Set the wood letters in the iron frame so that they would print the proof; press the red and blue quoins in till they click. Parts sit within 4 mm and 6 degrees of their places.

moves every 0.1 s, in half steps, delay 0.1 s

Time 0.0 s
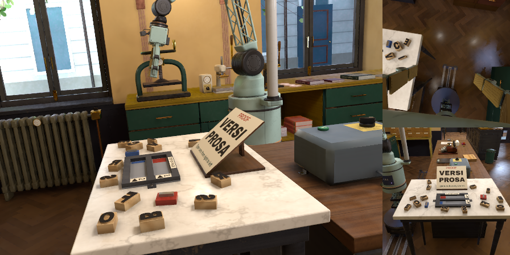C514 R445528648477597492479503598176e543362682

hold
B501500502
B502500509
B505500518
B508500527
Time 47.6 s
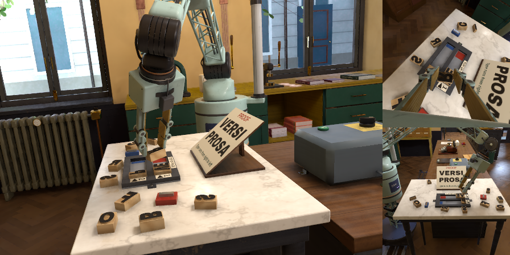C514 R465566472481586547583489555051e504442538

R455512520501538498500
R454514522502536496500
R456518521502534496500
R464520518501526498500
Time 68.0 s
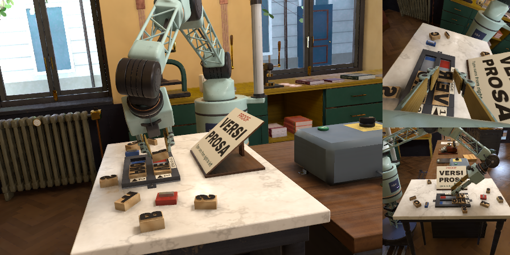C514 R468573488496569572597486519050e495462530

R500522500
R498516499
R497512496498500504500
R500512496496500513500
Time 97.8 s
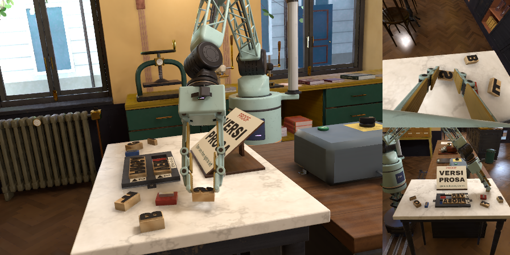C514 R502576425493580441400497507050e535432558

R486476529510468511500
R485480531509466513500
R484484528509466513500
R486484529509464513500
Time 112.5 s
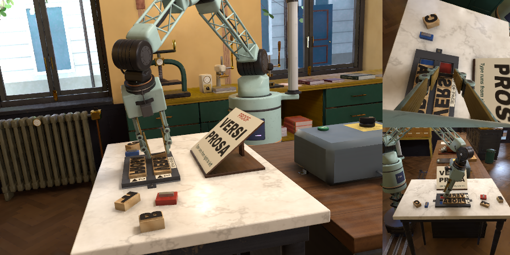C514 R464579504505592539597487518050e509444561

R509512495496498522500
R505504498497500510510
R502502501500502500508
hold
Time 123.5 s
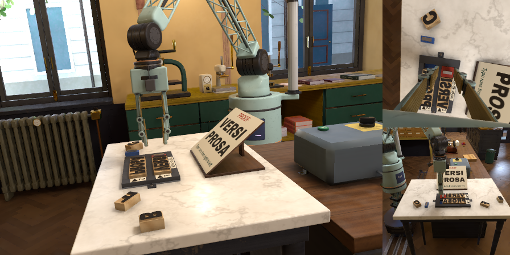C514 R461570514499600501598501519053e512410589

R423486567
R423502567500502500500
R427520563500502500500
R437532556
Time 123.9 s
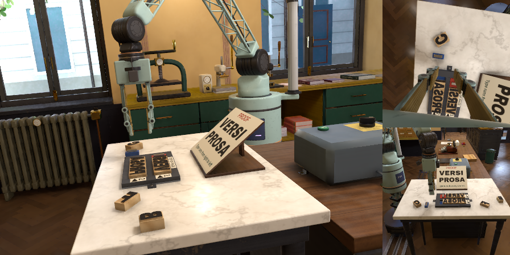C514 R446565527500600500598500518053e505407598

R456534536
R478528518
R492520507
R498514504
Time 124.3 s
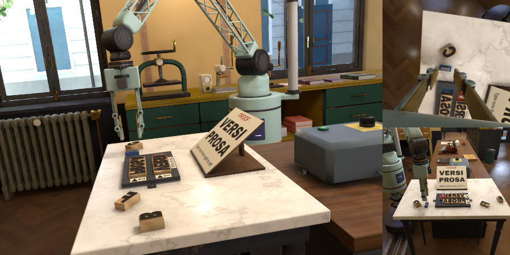C514 R436571536501600500599499517053e497410601

hold
hold
R500500500
hold
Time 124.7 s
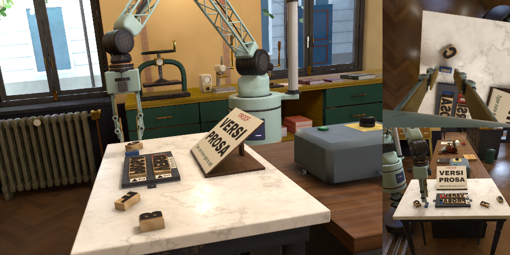C514 R435573536500600500598500517053e496411600

R500502500
R500514500
R497530501
R497538501500502500500
R500536500
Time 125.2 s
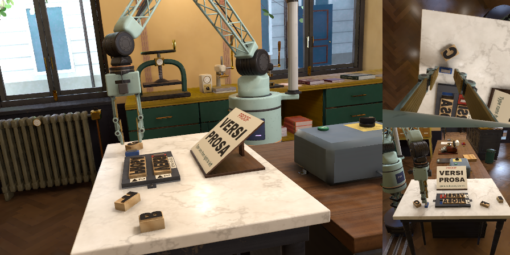C514 R435576536500600500599500517053e495412599

R500530500
R500522500
R500510500
hold
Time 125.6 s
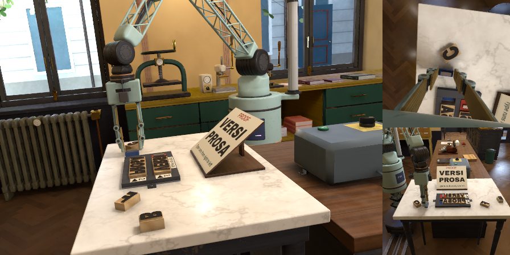C514 R435583536500600501599500516053e493416597

hold
R500500500500500500478
hold
hold
hold
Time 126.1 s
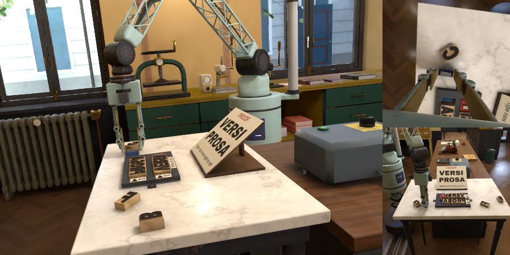C514 R435583536500600500599500516052e493416597

hold
hold
hold
hold
R501480498
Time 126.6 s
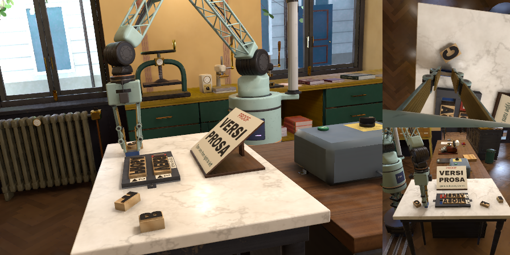C514 R435583536500600500599500516036e493416597

R503456495
R507432481499500497500
R513426464501498494500
R522442440503498488500
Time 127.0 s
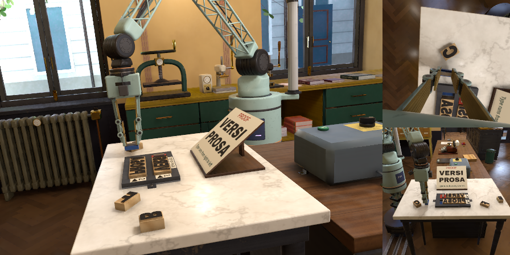C514 R436574534500600499599500516036e496412599

R530464419503498484500
R531502413503496484500
R528528423501496485500
R521538448
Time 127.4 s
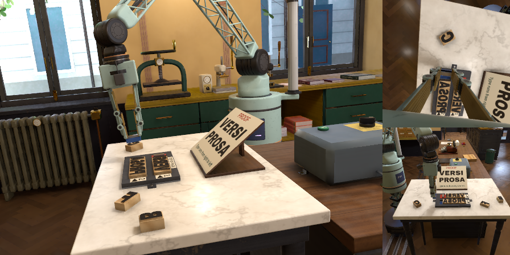C514 R441566519509600503598490518036e497417592

R510534474497500496500
R504522491
R502514496
hold
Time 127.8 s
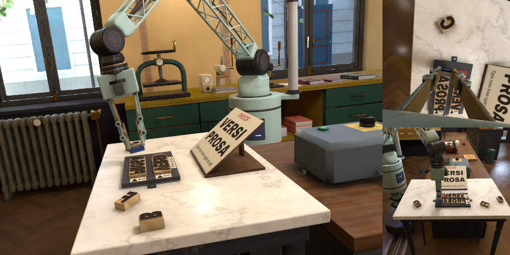C514 R444573512513599503597486519036e496424586

R500502500
hold
hold
R501506498
R502510496
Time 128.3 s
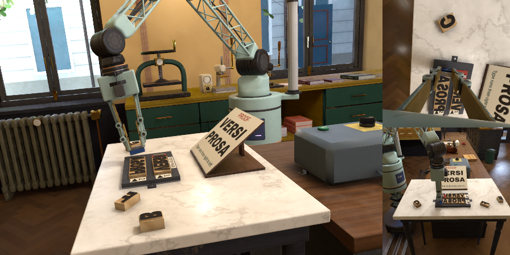C514 R444574512513599503597486519036e495425586

R502514496499500502500
R501514498
R501516498499500502500
R500518496
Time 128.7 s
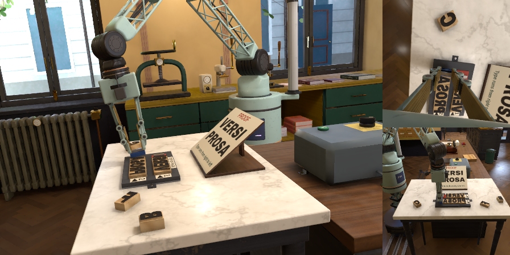C514 R445577511513599502597487519036e495426584

R499514497499500502500
R496508498500500504500
R502510501498500514500
R506518501496500522500
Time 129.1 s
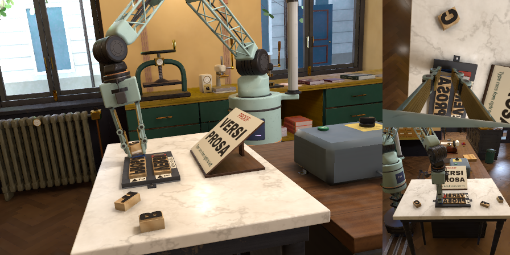C514 R444579511511599503597488519036e495427584

R506516501497500516500
R502518501500500504500
R502524501
R502530501
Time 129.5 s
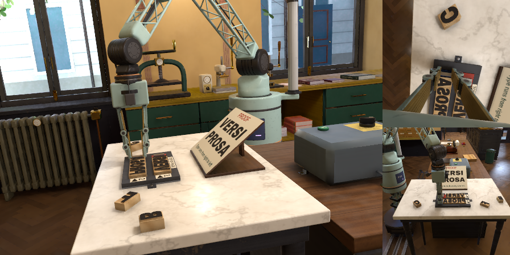C514 R445582511500600499598500519036e500422584

R500536500
R502538501
R502540501
hold
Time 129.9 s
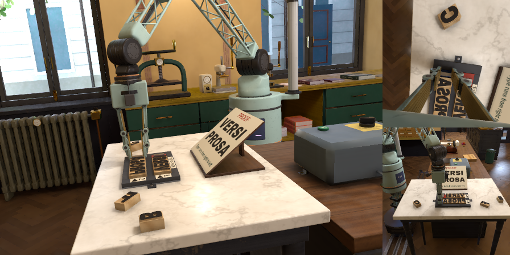C514 R445582511500600499598500519036e500423584

R502530501
R502518501
R502506501
R502496501
R502494501
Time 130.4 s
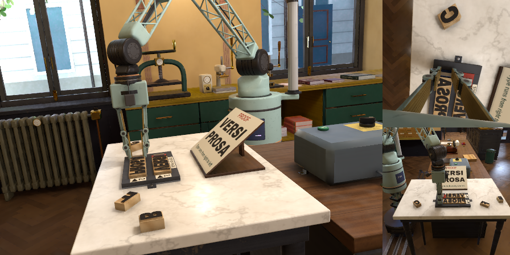C514 R445582511500600500598500519036e500423584

hold
hold
R502496501500500500513
hold
R502498501
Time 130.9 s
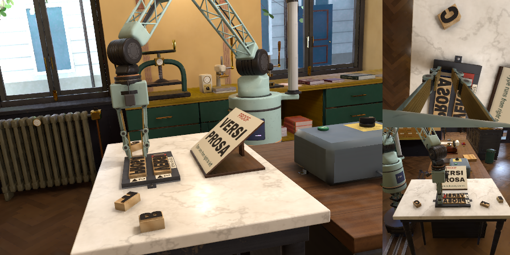C514 R445582511500600500598500519036e500422584

R500500500
hold
hold
hold
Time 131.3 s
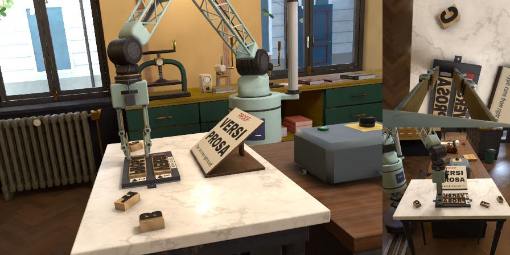C514 R446582511500600500598500519049e500422584

hold
R499488502
R498472504500500500540
R497446507500500500540
R490428511500500500540
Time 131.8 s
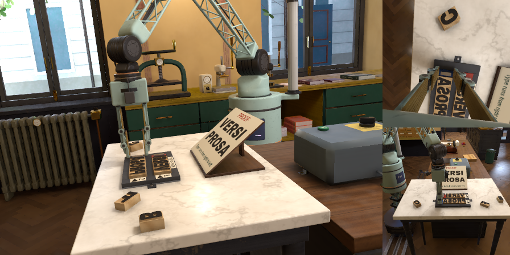C514 R445579511500600500598500519049e501421585

R484408515501500498540
R478402514501500498532
R478414509
R480436508
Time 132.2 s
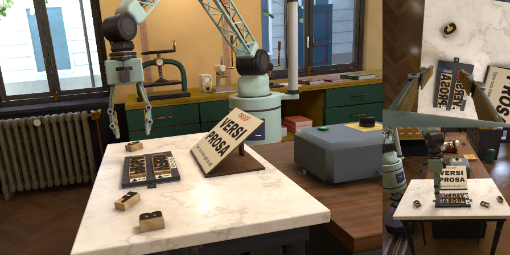C514 R442558514500600499598500519100e504410594

R488466503
hold
hold
R500502500502500501500
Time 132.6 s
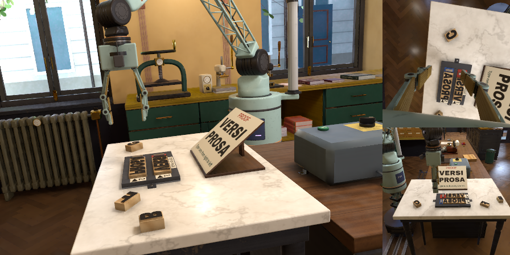C514 R440552515500600500598500519100e504409595

hold
hold
hold
hold
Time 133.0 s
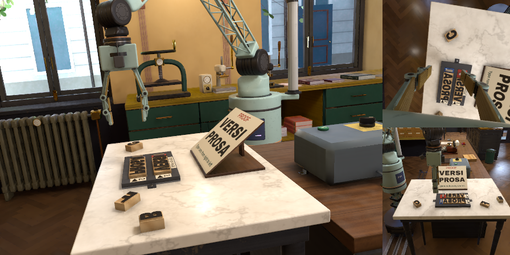C514 R440552515500600500598500519100e504409595

hold
hold
hold
hold
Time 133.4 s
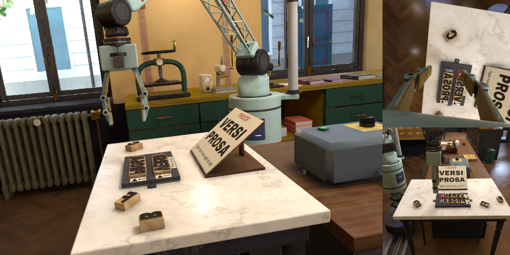C514 R440552515500600500598500519100e504409595

hold
hold
hold
hold
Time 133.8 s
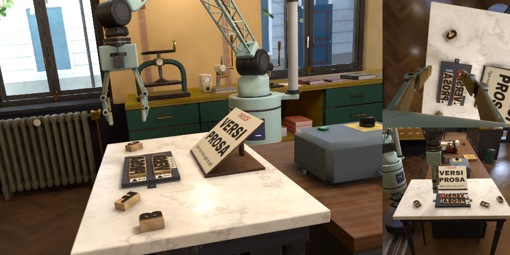C514 R440552515500600500598500519100e504409595

done
